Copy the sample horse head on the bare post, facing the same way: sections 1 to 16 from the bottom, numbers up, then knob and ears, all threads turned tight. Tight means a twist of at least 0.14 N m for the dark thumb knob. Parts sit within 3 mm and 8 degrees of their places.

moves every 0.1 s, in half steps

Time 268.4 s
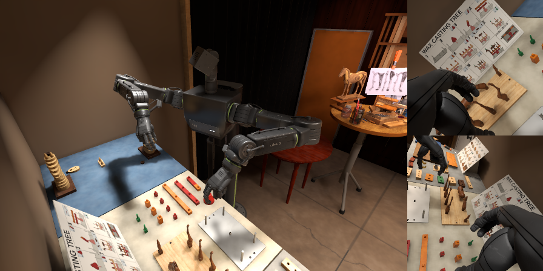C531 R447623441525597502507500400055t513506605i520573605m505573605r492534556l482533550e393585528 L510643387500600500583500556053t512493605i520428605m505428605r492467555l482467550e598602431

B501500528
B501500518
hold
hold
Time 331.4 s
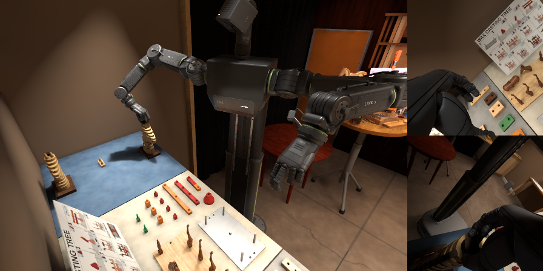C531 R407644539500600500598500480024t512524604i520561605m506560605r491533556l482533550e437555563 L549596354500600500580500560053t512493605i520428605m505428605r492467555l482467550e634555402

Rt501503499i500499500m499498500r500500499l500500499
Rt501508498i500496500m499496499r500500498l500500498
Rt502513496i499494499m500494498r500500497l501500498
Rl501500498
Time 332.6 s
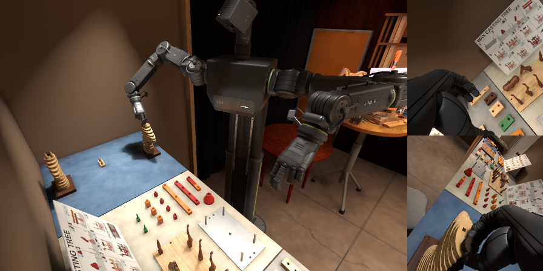C531 R407644540500600502538502408017t512527604i520557604m505556604r492534549l482534544e448552572 L549596354500600500580500560053t512493605i520428605m505428605r492467555l482467550e634555402

R509498501496652502500i499495499m500496499l500501499
R508498499496652502500t503511497m500495499r500501499
R507498497496652502500e572454521
R506498498498652501500e530424494
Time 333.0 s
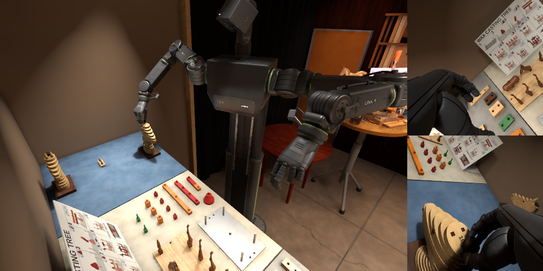C531 R408644540501600502456502410017t511527604i520557604m505556604r492535548l482535543e464552582 L549596354500600500580500560053t512493605i520428605m505428605r492467555l482467550e634554402

R505496496496650502500
R505496496497630503500t502507498i499497499m500497499
R505498496497586503500t500501500i500499500m500499500e426420430
R504500498499530503500t500499500i500501500m500501500
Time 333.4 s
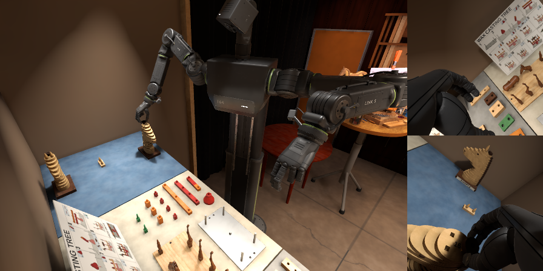C531 R408644539501600501410501455019t510525604i520557605m505556605r492535548l482535543e458536573 L549596354500600500580500560053t512493605i520428605m505428605r492467555l482467550e634555402

R501498497498464501500i500502500m500502500
R501498502498414501500t501499500i500503500m500502500e597606584
R502500506500380500500i500501500
R504502509500362500500i500499500m500499500
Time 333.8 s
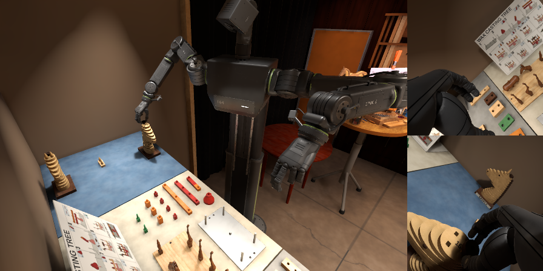C531 R408644539500600501439501421024t511522604i520559605m505558605r492535548l482535543e467547582 L549596354500600500580500560053t512493605i520428605m505428605r492467555l482467550e634555402

R502502506500354500500t501503499i500497500m500499500e508640523
R499500503499350498500t500501499
R497500497497348499500
R497496497499348498500m500499499e388514452
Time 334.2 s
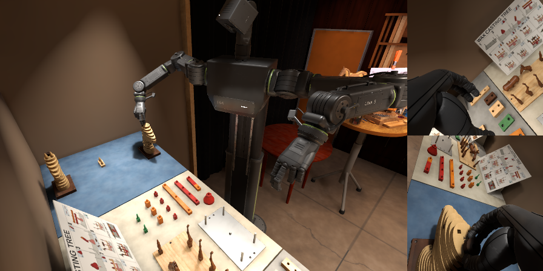C531 R408644539500600501518501402021t511523604i520557605m505558605r492535548l482535543e465567583 L549596354500600500580500560053t512493605i520428605m505428605r492467555l482467550e634555402

R497494499499348498500m500499499e370466430 Le500496500
R499494498499350498500t500501500e362436412
R501498497499352498500e373432402
R502502495499358498500t502500501i500501500m500502501r500499508l501498507e396444405
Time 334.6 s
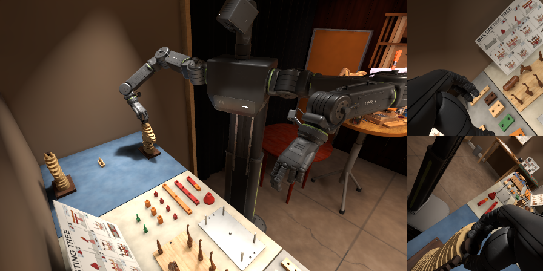C531 R407643539499600500585501447021t511524604i520558605m505558604r492535548l482535543e445559571 L549596354500600500580500560053t512493605i520428605m505428605r492467555l482467550e634554402

R503504497500396496500t502502501
R506504498500440496500t501503501e459480455
Rt501502500m500499500
R505500502t501506498i499497500m500496499r500500499l500500499
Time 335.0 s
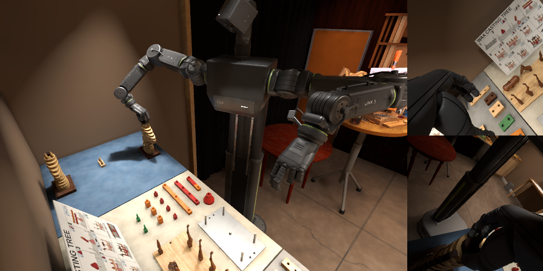C531 R407644539500600500598500480022t512524605i520559605m505559605r492534555l483533550e436555562 L549596354500600500580500560053t512493605i520428605m505428605r492467555l482467550e634555402

Rt501511496i499494499m500494498r500500497l500500498
Rt502512496m500495498
Rt502513496i500495499m500496499r500500498l501500498
Rr500500498l501500498
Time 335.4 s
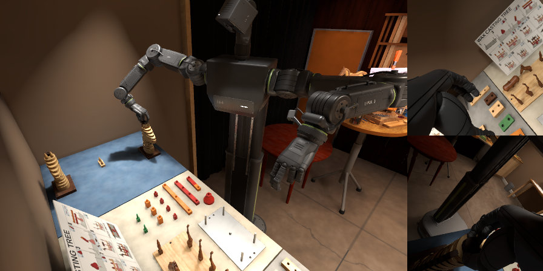C531 R407644539501600500598499481017t512526604i520556605m505555604r492534552l483533548e436554562 L549596354500600500580500560053t512493605i520428605m505428605r492467555l482467550e634554402

R504498500501522502500r500500498
R505498502501564502500i499495499r500500498l500500498
R505498502499608503500r500500498l500500498
R506498504499636503500r500500498e556480548
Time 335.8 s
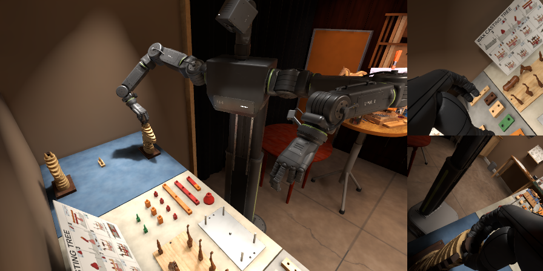C531 R407644539500600501585501447017t512525604i520556605m505555604r492533550l483533545e438553564 L549596354500600500580500560053t512493605i520428605m505428605r492467555l482467550e634555402

R506496504498648501500e586496572
R506496504498652501500r500501498l500501499e612520589
R507498501498654501500e634538594
R507500501497654499500
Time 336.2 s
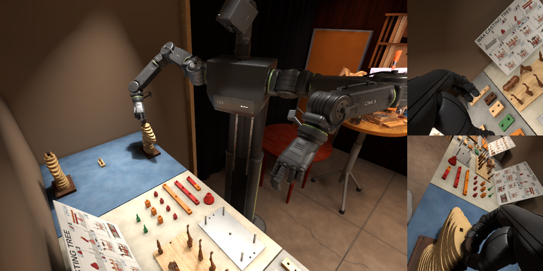C531 R407644540499600502518502402017t511526604i520556605m505556604r492534548l482534544e453554576 L549596354500600500580500560053t512493605i520428605m505428605r492467555l482467550e634555402

R508500499496652500500
R508498499496652502500t504511497m500496499r499501499l500501499e572454521
R506498499499652503500e527422491
R503496497499650503500
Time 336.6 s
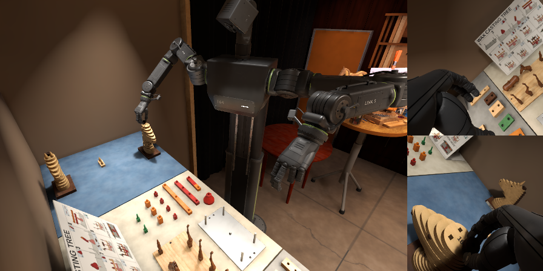C531 R408644540501600502438502422017t511526604i520557605m505556605r491535547l482535543e466549582 L549596354500600500580500560053t512493605i520428605m505428605r492467555l482467550e634554402

R505496496497630503500t502506498i499496499m500497499e422390420
R506498498497586503500t499501500i500499500m500499500
R504498498497528503500t499500500i500501500m500501500
R502498499498462501500t500499500i500502500m500502500
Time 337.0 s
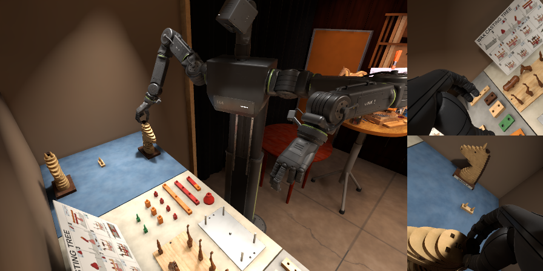C531 R408644539500600500411500455020t509524604i520557605m505557605r491535547l482535543e457535572 L549596354500600500580500560053t512493605i520428605m505428605r492467555l482467550e634555402

R501498502498414501500t501499500i500503500m500503500
R503500507500380500500i500501500m500502500e603658588
R504502509502364499500t502502499m500499500e565664559
R502502506502354499500m500499500e502636519 Le500498500
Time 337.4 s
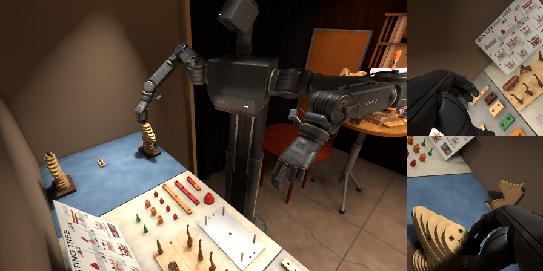C531 R408644540500600501456501410023t511523604i520558605m505559605r491535547l482535543e471555584 L550596355500600500580500560053t512493605i520428605m505428605r492467555l482467550e634554402

R497500499499350498500t501498500r500500501l500499502
R497498497499348498500
R497496497499348498500r500500501e388514452
R497494499499350498500t500499500r500500501e370464430
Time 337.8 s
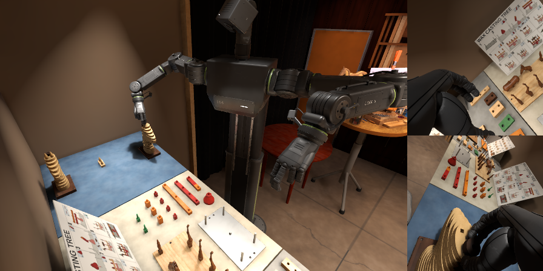C531 R407644539499600501538501408024t511521604i520558605m505558605r491535548l482534545e461568582 L549596354500600500580500560053t512493605i520428605m505428605r492467555l482467550e634554402

R497496499499350498500t500499500m500501500r500500502l500500501e362434412
R499498498499352498500t501499500i500501500r501498503e373430402
R502502495499358498500t501501500r500499506l501499505e397446407
R504504494500396496500t501504500e430466430
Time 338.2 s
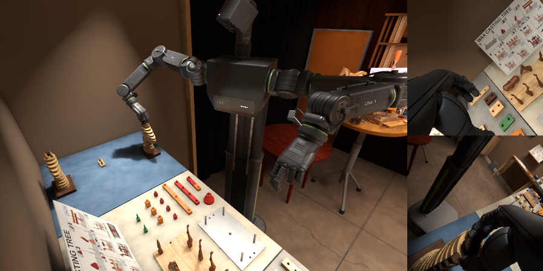C531 R407644539498600500593501464025t512521604i520559605m505559605r492533553l482533548e441557568 L549596354500600500580500560053t512493605i520428605m505428605r492467555l482467550e634554402

R507504495501440497500
hold
Rt500503500
Rt501502500i500499500m500499500
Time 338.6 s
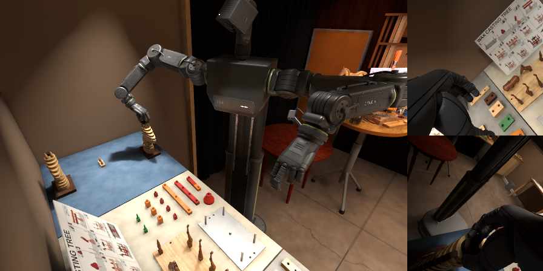C531 R407644539499600500598501480023t512523604i520559605m505559605r491534555l482533550e437555563 L549596354500600500580500560053t512493605i520428605m505428605r492467555l482467550e634554402

Rt501507498i500497499m500497499r500500499l500500499
Rt502512497i500494499m500495499r500500497l500500498
Rt502512496m500495498l501500498
R504498500499504498500t502512497i499496500m500496499l501500498
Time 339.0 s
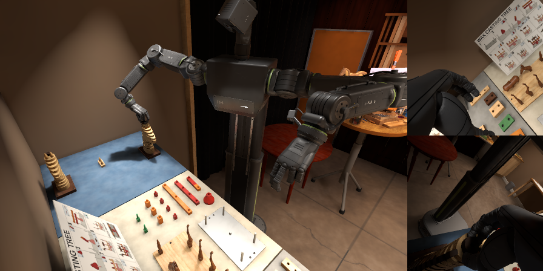C531 R407644539500600500598501480017t512526604i520557605m505555604r492534553l482533548e437555563 L549596354500600500580500560053t512493605i520428605m505428605r492467555l482467550e634554402

R505498502499538498500i499495499m500496499r500500498l501500498
R505498502500582500500t501511497r500500498
R506498504500622500500m500497500r500500498l500500498
R504498505501642502500r500500498l500500498e564480553
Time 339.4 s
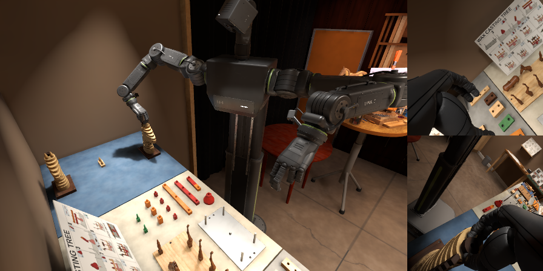C531 R407644539500600501580500440017t511525604i520556605m505554604r492534551l482533546e439554565 L549596354500600500580500560053t512493605i520428605m505428605r492467555l482467550e634554402

R504496505498650501500t503512496m500498499r500500498e591502574
R506498504498652501500r500501498l500501498e622528591
R507498501498652501500e637536589
R509500501496652500500
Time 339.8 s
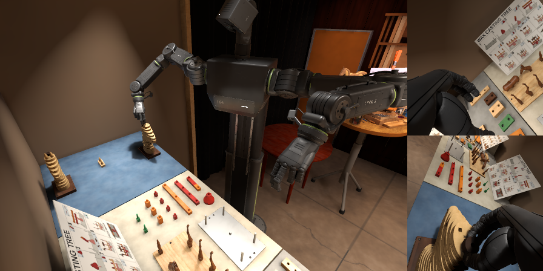C531 R407644540500600502510502400017t511526603i520557605m505556604r492534548l482534544e455555578 L549596354500600500580500560053t512493605i520428605m505428605r492467555l482467550e634554402

R508500499496652502500
R508498499498654501500t504510497i499494499m500496499r500501499l500501499
R506498498498650501500
R505496496498644501500i499495499e440380432
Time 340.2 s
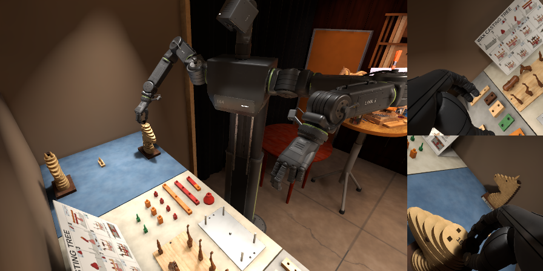C531 R408644540501600501432501427017t511526603i520556605m505555604r492535548l482535543e465547581 L549596354500600500580500560053t512493605i520428605m505428605r492467555l482467550e634554402

R506498498497614503500t502505499i500498499m500498499
R506498498497570503500t499500500i500500499m500501500r500499501l500499501e435434436
R503498497497506503500t499499500i500501500
R502498499498448501500t500499500i500502500m500502500
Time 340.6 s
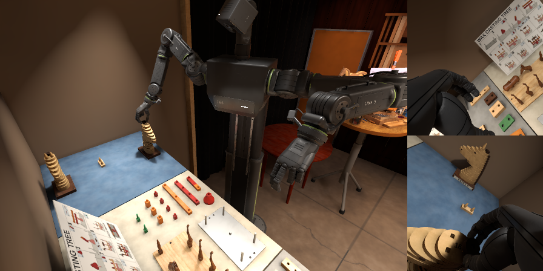C531 R408644539500600500412500453021t509523604i520557605m505557604r492534548l482534544e456535572 L549596354500600500580500560053t512493605i520428605m505428605r492467555l482467550e634554402

R501498502500404500500e607624591
R503500507502378499500i500500501m500501500
R503502507500362500500t502503499i500499500e557666552
R502502504500352500500t501502499i500499500m500499500e491634515
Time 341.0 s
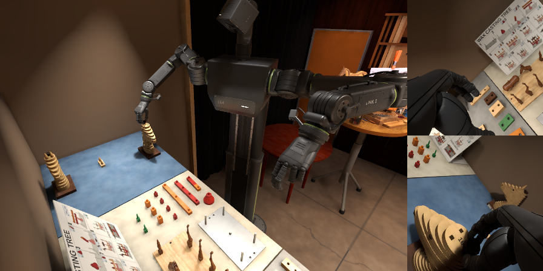C531 R408644540500600501459501409021t511524604i520558605m505558605r492534548l482534544e471557585 L550596355500600500580500560053t512493605i520428605m505428605r492467555l482467550e634555402

R497500499497348499500
R497498497497348499500t500499500
R497496497499348498500e381500447 Le500498500
R497494499500350500500e366452427 Le500502500
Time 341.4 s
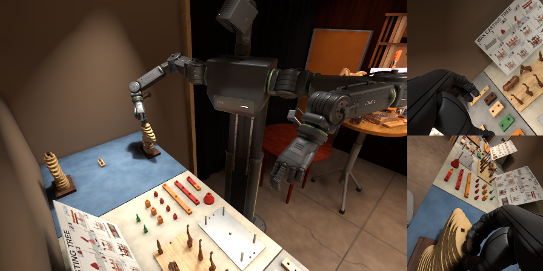C531 R407644540499600500542501409022t511523603i520558605m505557605r492534548l482534544e460568581 L549596354500600500580500560053t512493605i520428605m505428605r492467555l482467550e634554402

R499494498500350500500t499501500e363426411
R500498496499352498500e377430403
R504502494500364496500t501500501i500501500m501501500r500499507l501499506e401444408
R505504496500406496500t502502501
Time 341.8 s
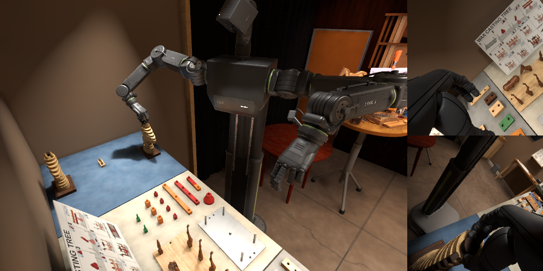C531 R407644539499600500594501467022t511523604i520559605m505558605r492533552l482533547e440557567 L549596354500600500580500560053t512493605i520428605m505428605r492467555l482467550e634555402

Re466482462
R504502500500482500500t501500500i500499500
Rt501505499i500497500m500498500r500501500
Rt501510497i499494499m500495499r500500498l500500498
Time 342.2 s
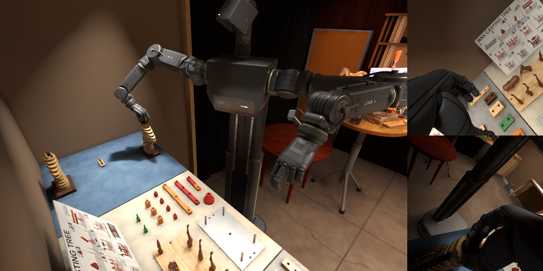C531 R407644539500600500598500481021t512524604i520558605m506558605r492534555l482533550e436555562 L549596354500600500580500560053t512493605i520428605m505428605r492467555l482467550e634555402

R503498501500500500500t502513496i499494498m499494498
Ri499496499r500500497
Rt502512497i500495499m500496499l501500498
R505498502500530500500r500500498
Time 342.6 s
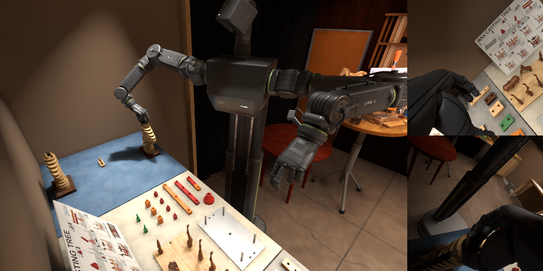C531 R407644539500600500598500480017t512526604i520556605m505555604r492534552l483533547e436555562 L549596354500600500580500560053t512493605i520428605m505428605r492467555l482467550e634554402

R505498502500574500500i499494499r500500498l501500498
R505498502500616500500r500500498l500500498
R504496505500640500500t502513496r500500498e559482551
R504496505500650500500e588498573
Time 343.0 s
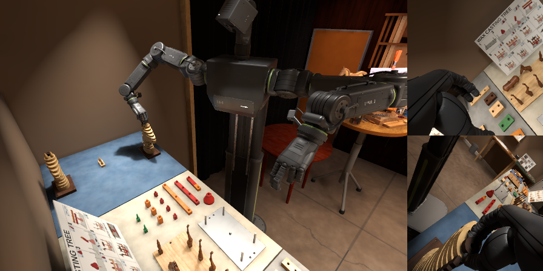C531 R407644539500600501569501428017t511525604i519556605m505555604r492533550l483533545e441552567 L549596354500600500580500560053t512493605i520428605m505428605r492467555l482467550e634554402

R504496505500652500500r500501498l500501498e618524591
R508498503498652501500e635538592
R507500501496652502500
R508498499496652502500
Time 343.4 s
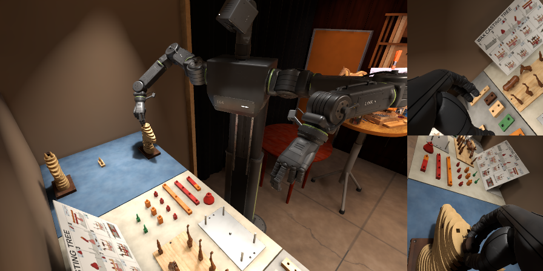C531 R407644540500600501493501400017t510526604i519556605m505556604r492534548l482534543e459556580 L549596354500600500580500560053t512493605i520428605m505428605r492467555l482467550e634554402

R506498499498652501500t504511497r499501499l500501500e564446516
R506498499498650501500
R503496497499646503500e453386442
R506496498497622503500t502506498i500497499m500497499e419392419
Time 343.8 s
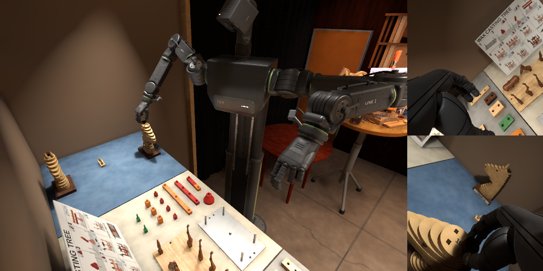C531 R408644540501600501421502438017t511526604i519556605m505556604r491535548l482535543e464544579 L549596354500600500580500560053t512493605i520428605m505428605r492467555l482467550e634554402

R506498498497578503500t500501500i500499500m500499500r501500500
R504498498496520502500t499500500i500501500m500501500l500499500
R501498497498458501500t500499500i500502500m500502500
R501498502500412500500t501499500i500503500m500503500e597610584
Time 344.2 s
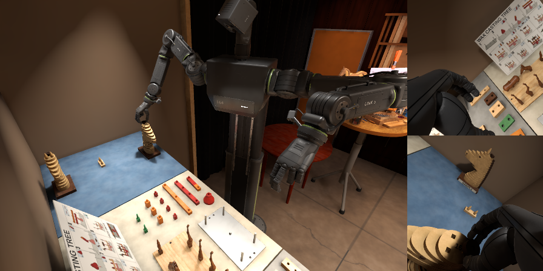C531 R408644538501600499416500445022t508522604i520558605m505557605r492535548l482534543e459537574 L549596354500600500580500560053t512493605i520428605m505428605r492467555l482467550e634554402

R503500507501382502500t502500500i500502500e605658587
R502502510500364500500t502501499i499500500m500500499e565670559
R502502504500354500500i500499500m500499500e504640520 Le500500500
R497500499497350499500t501498500r499499501l500500501
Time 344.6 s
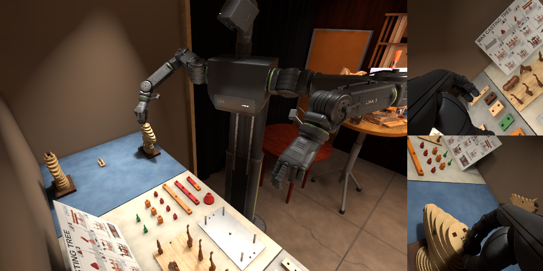C531 R408645540500600501476501403023t511523604i519559605m505559605r492535548l482534543e471561585 L550596355500600500580500560053t512493605i520428605m505428605r492467555l482467550e634554402

R497498497497350499500
R497494497499350498500r500500502e388512452
R497494499500348500500r500500502l501500501e370462430
R497496499500348500500t501499500i500501500l501499503e362432412
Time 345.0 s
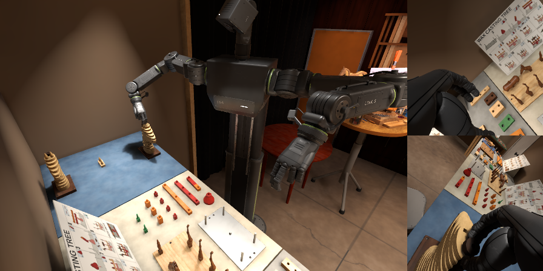C531 R407644540499600501556501417024t511521604i520558605m505558605r492534550l482534545e456566579 L549596354500600500580500560053t512493605i520428605m505428605r492467555l482467550e634554402

R500498496499350498500m500501500r500500502e373428402
R502502495498358496500t501502500r500499506l500499505e396442405
R505504496500396496500t501504500e430462428
R506504498
